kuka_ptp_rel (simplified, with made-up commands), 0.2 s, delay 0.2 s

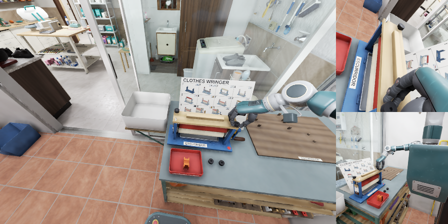R joints 114 69 -121 98 127 -56 -54, 507 -256 201, -1 0 -100, 37 93 0, 17, tips 16 31 124, 24 62 126, 6 63 126, -10 43 56, -22 41 51. Torso joints 781. Base. Camera 131 8 623, 69 10 -72, 14 -99 0

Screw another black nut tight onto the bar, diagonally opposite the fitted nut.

PTP_REL {A1 2.02, A2 1.49, A3 -1.17, A4 5.93, A5 -17.96, A6 1.31, A7 28.49}
GRIP(1.9)
